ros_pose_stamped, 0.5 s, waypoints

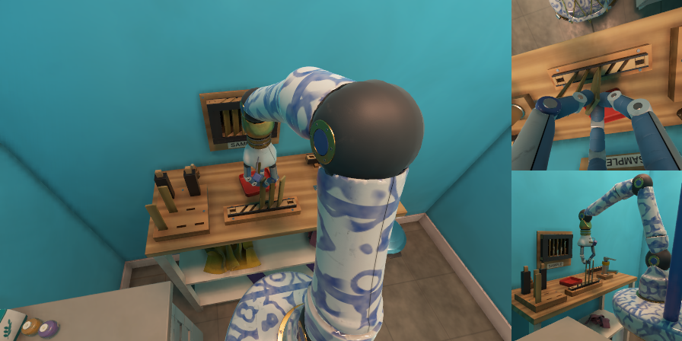R 453 40 169, -4 -5 -100, 70 71 -6, 3, tips 0 -13 147, 6 5 145, -6 5 145. Base. Camera 18 137 708, 66 -12 -74, -18 -98 0
pose: {position: {x: 0.4530, y: 0.0400, z: 0.1685}, orientation: {x: -0.382, y: -0.924, z: 0.028, w: 0.009}}
gripper: {position: 0.0033}
thumb: {thumb_x: 0.0000, thumb_y: -0.0128, thumb_z: 0.1466}
index: {index_x: 0.0063, index_y: 0.0051, index_z: 0.1455}
middle: {middle_x: -0.0063, middle_y: 0.0049, middle_z: 0.1453}
base: {forward: 0.0000, left: 0.0000, turn_left: 0.000}

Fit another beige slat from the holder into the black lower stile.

pose: {position: {x: 0.4534, y: 0.0402, z: 0.1637}, orientation: {x: -0.381, y: -0.924, z: 0.028, w: 0.009}}
gripper: {position: 0.0087}
thumb: {thumb_x: 0.0000, thumb_y: -0.0158, thumb_z: 0.1470}
index: {index_x: 0.0088, index_y: 0.0069, index_z: 0.1459}
middle: {middle_x: -0.0081, middle_y: 0.0057, middle_z: 0.1454}
base: {forward: -0.0001, left: -0.0001, turn_left: 0.000}
